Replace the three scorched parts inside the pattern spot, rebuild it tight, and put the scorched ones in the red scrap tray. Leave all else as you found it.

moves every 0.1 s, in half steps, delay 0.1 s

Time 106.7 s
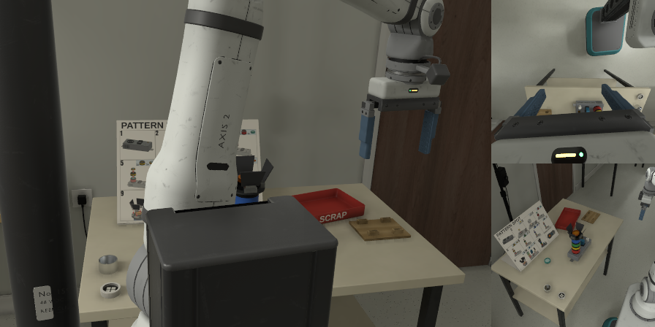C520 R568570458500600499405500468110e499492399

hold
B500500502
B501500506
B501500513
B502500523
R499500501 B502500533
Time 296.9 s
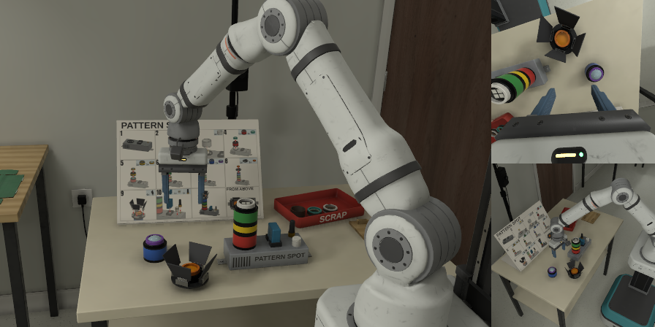C520 R466630529501600500403501475070e518520474

R441540502500388500500
R446546501500390500500
R460552501500398500500
R473556499501414501500
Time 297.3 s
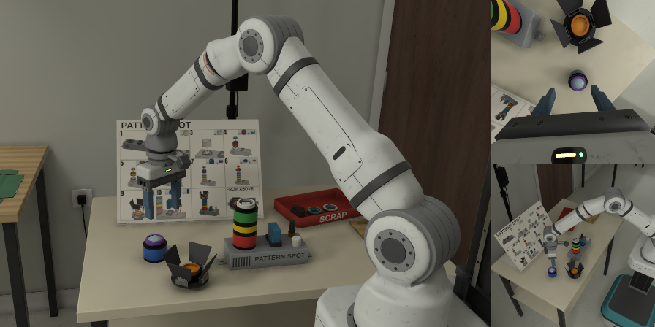C520 R454638529501600500449500414070e510529477

R487552502501448501500
R497542500500480500500
R501524501
hold
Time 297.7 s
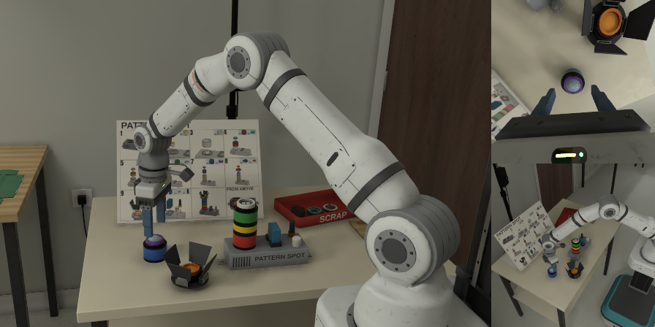C520 R451648529501600500479500402070e506535479

hold
hold
hold
R499522501
R497546503499500501500
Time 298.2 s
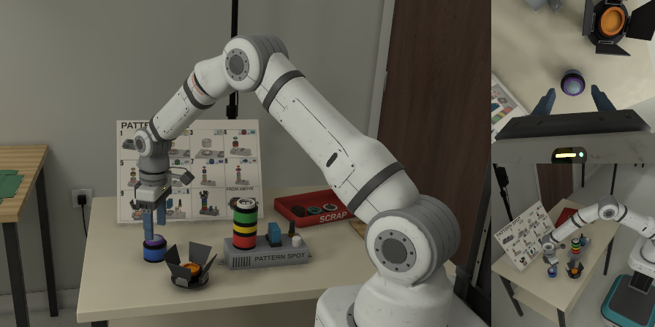C520 R451649529501600500478500402070e506535479

R497564503
R499564501
R500554500
R500542500
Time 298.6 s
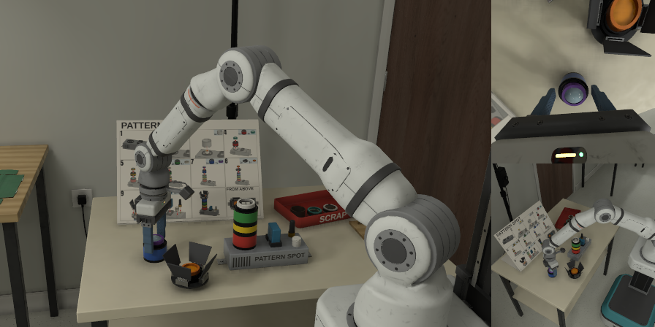C520 R451661530500600499478499402070e503543483

R500522500
hold
hold
hold
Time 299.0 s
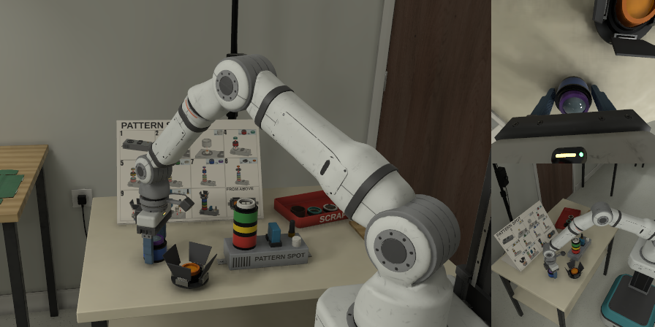C520 R451665530500600500479500402070e502544483

R500500500500500500460
R500500500500500500460
R500500500500500500460
hold
R501500501500500500460
R501500501500500500490
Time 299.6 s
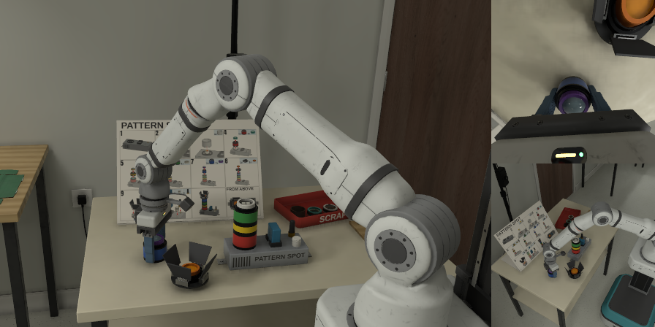C520 R451665530500600500479500402059e502545483

R501496501500498500490
R501474499500492500490
R506448500501480501500
R523422499501458501500
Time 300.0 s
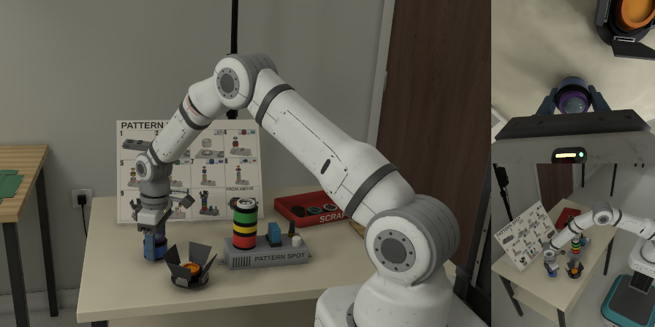C520 R452661530500600500485500401058e504541482

R541406500501436499500
R559402498501424499500
R571406495500422500500
R581414497499422499500
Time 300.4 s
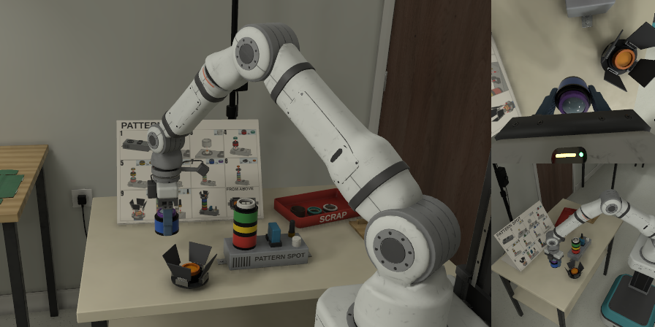C520 R462642529499600501534501406058e514525477

R586418499500422497500
R592424499501420499500
R593428498500418500500
R598434496499416499500
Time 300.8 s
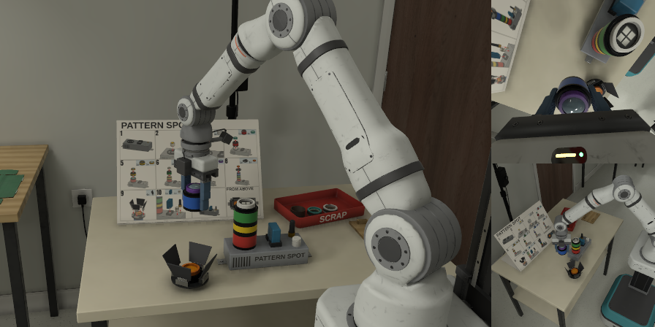C520 R481626529499600500579501439058e529512471

R599442497500412497500
R599456497501408499500
R592472499501408499500
R569498500501416499500
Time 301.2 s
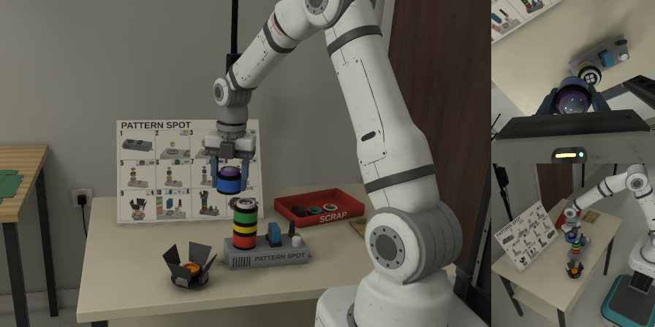C520 R501617529500600500600500497058e541503465

R542520499499428499500
R520532499499456499500
R506532500500482500500
R500522500
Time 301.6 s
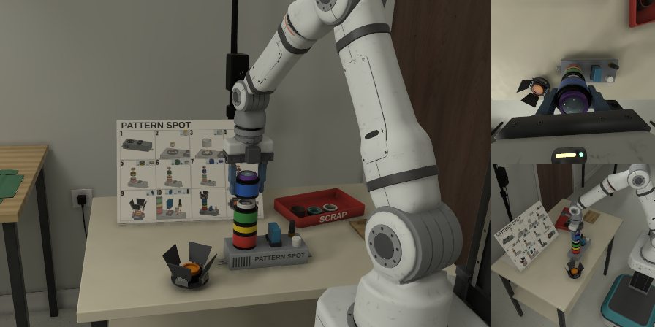C520 R507622529500600500595500531058e543504467

hold
hold
hold
R500510500
R499522501
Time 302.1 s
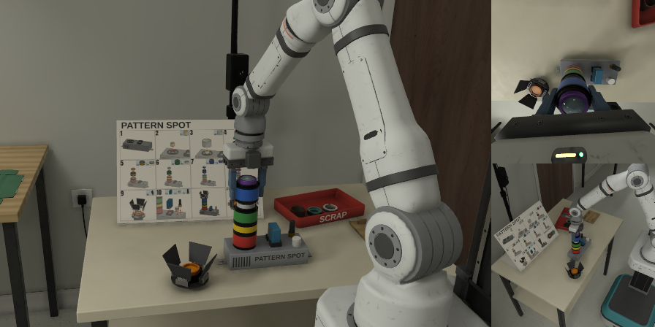C520 R506623529500600500595500531058e542504468

R499526501
R500520500
hold
hold
